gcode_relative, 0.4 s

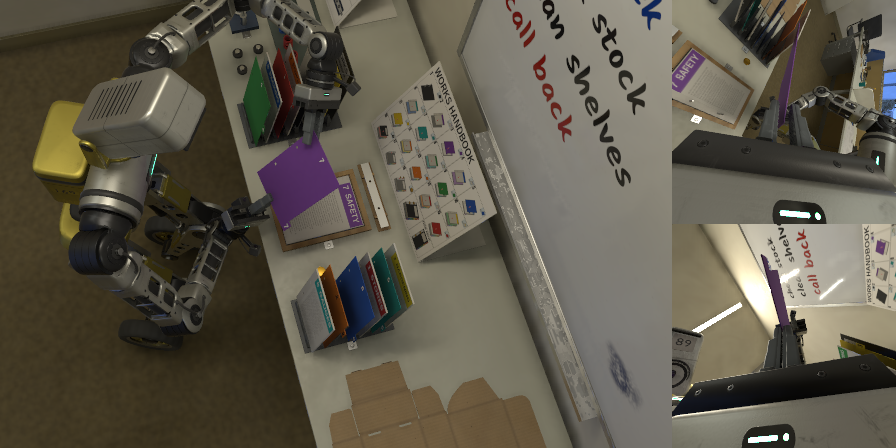R 346 42 179, 59 28 76, 60 48 -64, 0. L 426 143 331, -1 -79 -61, -60 -48 64, 15. Base. Camera 501 -643 1916, 1 35 -94, 99 15 6

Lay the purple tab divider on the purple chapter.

T1 G91 G1 X0.3 Y-0.2 Z-0.5 A-0.2 B0.1 C0.0 S0.4
T2 G91 G1 X4.6 Y23.6 Z22.1 A0.2 B0.3 C0.0 S15.1
